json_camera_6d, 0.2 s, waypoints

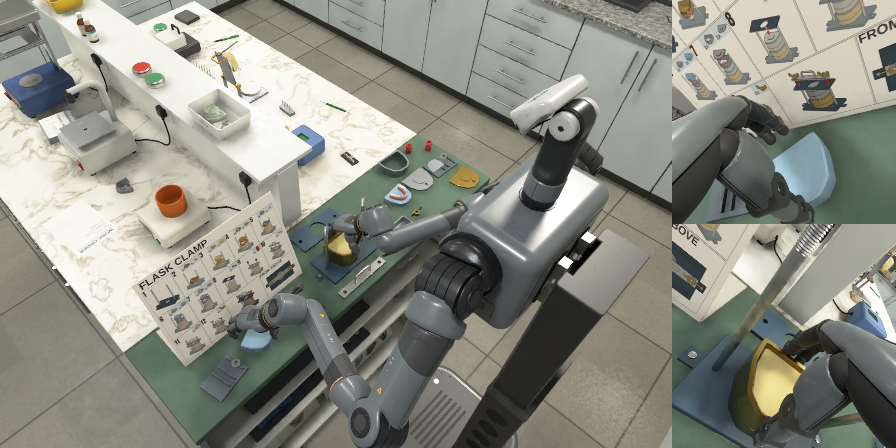R 24 61 1516, 0 62 78, -72 -54 44, 80, tips 17 -1 124, 28 95 125, 6 95 125, -17 95 121. L -211 284 1354, 0 63 78, 96 23 -18, 81, tips 16 3 124, 28 -95 125, 6 -95 125, -17 -95 121. Base. Camera 2180, 0 -63 -78
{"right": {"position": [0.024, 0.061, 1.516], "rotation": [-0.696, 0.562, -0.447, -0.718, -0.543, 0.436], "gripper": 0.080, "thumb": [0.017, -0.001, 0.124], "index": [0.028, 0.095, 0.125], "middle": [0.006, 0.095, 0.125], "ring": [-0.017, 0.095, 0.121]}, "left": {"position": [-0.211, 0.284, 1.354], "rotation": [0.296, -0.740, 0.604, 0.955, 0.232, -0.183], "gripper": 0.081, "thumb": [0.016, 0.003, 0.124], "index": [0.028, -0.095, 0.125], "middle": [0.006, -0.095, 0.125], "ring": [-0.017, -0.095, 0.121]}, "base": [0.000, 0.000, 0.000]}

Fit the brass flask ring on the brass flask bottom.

{"right": {"position": [0.024, 0.063, 1.519], "rotation": [-0.702, 0.553, -0.448, -0.712, -0.548, 0.439], "gripper": 0.085, "thumb": [0.017, -0.004, 0.124], "index": [0.028, 0.098, 0.125], "middle": [0.006, 0.098, 0.125], "ring": [-0.017, 0.098, 0.121]}, "left": {"position": [-0.211, 0.284, 1.354], "rotation": [0.296, -0.740, 0.604, 0.955, 0.232, -0.183], "gripper": 0.081, "thumb": [0.017, 0.002, 0.124], "index": [0.028, -0.095, 0.125], "middle": [0.006, -0.096, 0.125], "ring": [-0.017, -0.095, 0.121]}, "base": [0.000, 0.000, -0.001]}
